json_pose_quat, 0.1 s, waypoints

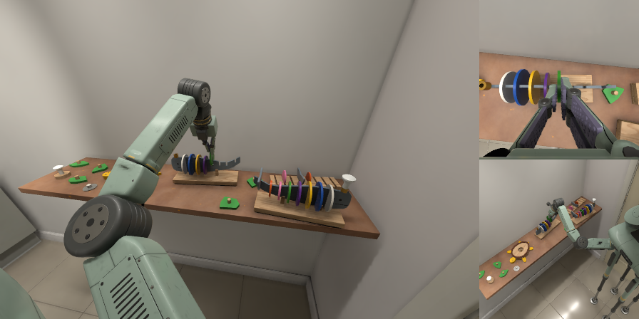R 691 449 167, 41 20 -89, 45 -89 0, 5. Base. Head 30 28. Camera 235 46 427, 77 45 -46, 50 -86 0
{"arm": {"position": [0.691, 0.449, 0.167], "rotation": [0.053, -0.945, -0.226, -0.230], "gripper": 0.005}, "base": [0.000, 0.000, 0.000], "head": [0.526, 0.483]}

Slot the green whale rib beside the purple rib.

{"arm": {"position": [0.691, 0.448, 0.158], "rotation": [0.054, -0.945, -0.227, -0.227], "gripper": 0.000}, "base": [0.000, -0.001, -0.001], "head": [0.515, 0.484]}
